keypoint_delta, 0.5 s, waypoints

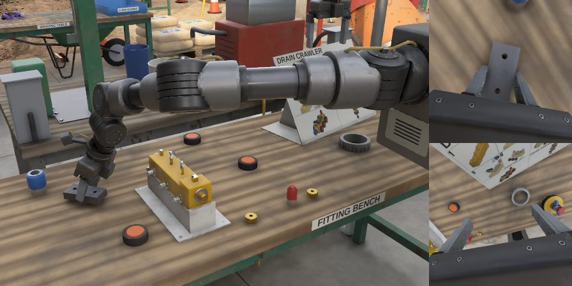R 331 294 1331, 0 100 0, 92 0 40, 110. L -339 596 988, -40 91 12, 30 0 95, 48. Base. Camera 1448, -1 42 91, 100 1 0

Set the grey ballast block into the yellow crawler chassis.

R503499500500500500500501500 L513438524532503506527512529 B500500500
